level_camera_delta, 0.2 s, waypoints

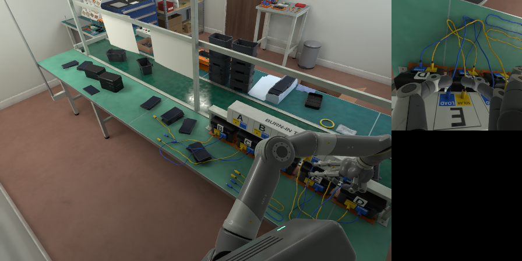R 605 905 617, -8 99 13, -82 -14 56, 17, tips 0 -21 158, 30 122 159, 0 19 160, -30 124 157. Base. Camera 1868, -2 68 74, 100 3 0

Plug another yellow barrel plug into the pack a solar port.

R450482517501483498501t500501500i500503497m500500499r500500500 B500500500
